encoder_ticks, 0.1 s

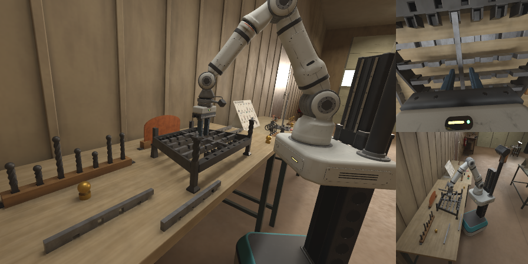R joints 4 27 118 0 35 -147, 516 -31 114, 0 0 -100, 60 80 0, 34. Torso joints 511. Base. Camera 547 759 329, -1 -97 -26, -100 -1 7
2092,2356,3393,2047,2444,381,34,511,0,0,2048

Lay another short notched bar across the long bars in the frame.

2043,2313,3425,2047,2456,479,34,511,0,0,2048
